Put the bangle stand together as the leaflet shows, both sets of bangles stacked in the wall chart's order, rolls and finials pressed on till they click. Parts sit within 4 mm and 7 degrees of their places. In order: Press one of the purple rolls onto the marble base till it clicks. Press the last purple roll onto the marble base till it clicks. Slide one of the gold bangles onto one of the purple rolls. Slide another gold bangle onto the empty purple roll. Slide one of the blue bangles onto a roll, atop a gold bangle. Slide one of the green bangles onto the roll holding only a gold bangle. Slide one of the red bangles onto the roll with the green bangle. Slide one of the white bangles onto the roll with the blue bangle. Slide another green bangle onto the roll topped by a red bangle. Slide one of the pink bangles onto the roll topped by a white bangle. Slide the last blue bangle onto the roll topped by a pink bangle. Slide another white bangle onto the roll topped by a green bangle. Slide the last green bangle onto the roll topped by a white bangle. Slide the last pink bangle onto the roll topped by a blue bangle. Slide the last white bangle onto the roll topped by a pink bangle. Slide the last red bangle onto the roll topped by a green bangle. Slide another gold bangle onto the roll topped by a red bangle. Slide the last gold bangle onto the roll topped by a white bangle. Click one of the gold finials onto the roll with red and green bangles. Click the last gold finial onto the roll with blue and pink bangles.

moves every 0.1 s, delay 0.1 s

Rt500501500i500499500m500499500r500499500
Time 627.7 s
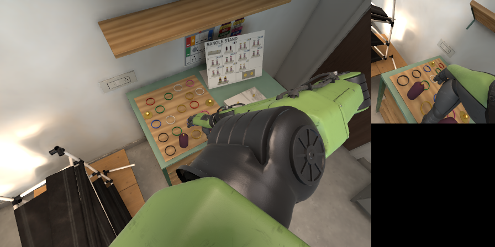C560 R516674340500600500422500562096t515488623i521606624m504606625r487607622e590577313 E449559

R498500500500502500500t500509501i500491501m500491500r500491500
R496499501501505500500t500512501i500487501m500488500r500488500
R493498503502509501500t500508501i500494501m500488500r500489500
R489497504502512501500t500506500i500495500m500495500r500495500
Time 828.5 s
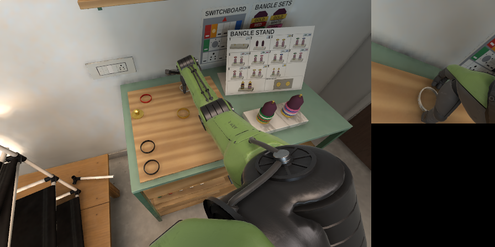C553 R500651423500600501508499600065t515507624i521587625m504588625r487585622e523600329 E463553

Rt500509500i500497500m500499500r500495500
R501503500t501509500i500498500m500500499r500496500
Rm500498500r500497500
R502502500i500497500m500498500r500498500
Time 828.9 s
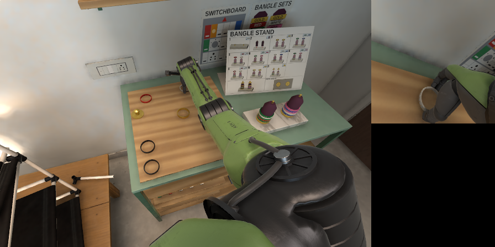C553 R499652424500600500508500600057t514511625i521582625m504583625r488580622e523599330 E463553

R502498500t501508500i500496500r500498500
R502491500t501508499m500499500
R504479499501502499500i500494499m500498500
R507470498502503499500r500499500
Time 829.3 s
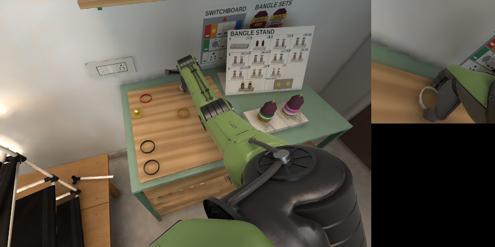C553 R500649423500600501508499600054t515513624i521582626m504582625r488578622e523600329 E463553

R518471494506503498500
R529476490509502496500i500495500
R541484486512501494500
R547491482514501494500
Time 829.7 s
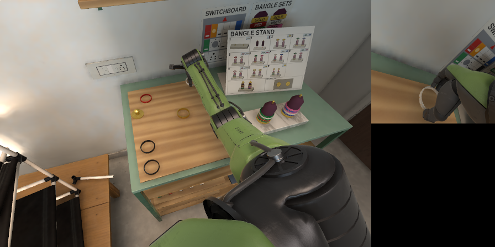C553 R510638421504599511511488599054t515512624i521582625m504581625r488577622e533605326 E463553

R550496479514500493500
R550497480513499493500
R550499481512498494500
R551500483511497494500
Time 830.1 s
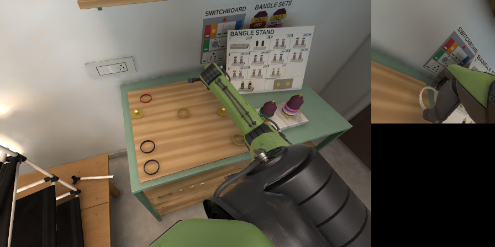C553 R532635413514594531509467594054t515512624i521582625m504581625r488577622e559611314 E463553

R552501487508496494500
R553502492506496495500
R554503495504496496500
R554502498501496496500
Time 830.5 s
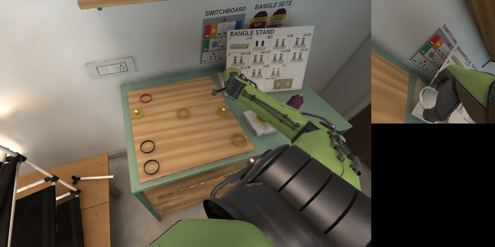C553 R555635409519588543500456590054t515512624i521582625m504581625r488577622e586597306 E463553

R553502500498496496500
R552503502496496496500
R552503505493495496500
R552502507490494496500
